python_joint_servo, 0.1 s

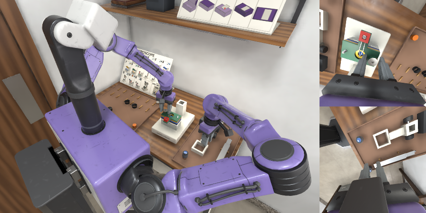R joints 130 43 51 115 -43 -84 -8, 450 -170 172, 0 0 -100, 100 0 0, 22. L joints 142 7 23 103 -13 -53 70, 493 131 138, 1 0 -100, -36 93 -1, 35. Torso joints 824. Base. Camera -64 -403 812, 53 55 -64, 72 -69 0
right.servo_j([2.263, 0.746, 0.887, 1.999, -0.753, -1.464, -0.139])
right.gripper.move(0.022)
left.servo_j([2.475, 0.116, 0.408, 1.798, -0.235, -0.927, 1.227])
left.gripper.move(0.035)
torso.move(0.824)
base.move(0.000, 0.000, 0.000)

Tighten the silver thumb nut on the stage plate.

right.servo_j([2.264, 0.747, 0.887, 2.000, -0.752, -1.465, -0.139])
left.servo_j([2.526, -0.016, 0.311, 1.796, -0.011, -0.879, 1.672])
